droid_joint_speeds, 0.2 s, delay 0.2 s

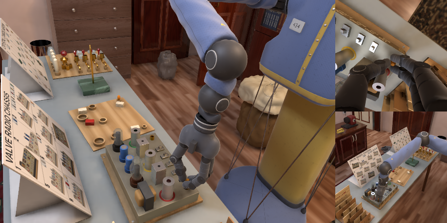R joints 97 0 -106 86 -74 -1 57, 765 207 87, 15 0 -99, -48 87 -7, 0, tips 0 -12 177, 15 7 177, -15 8 178. Torso joints 691. Base. Camera 1089 617 651, -42 -72 -55, -89 46 8

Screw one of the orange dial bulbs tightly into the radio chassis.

[-0.16, 0.02, 0.19, -0.05, -0.18, -0.15, 1.78, 1.00, 0.000, 0.000, 0.000, 0.000, 0.000, 0.000, 0.000, 0.000, 0.000, 0.011, 0.000, 0.000, 0.00]
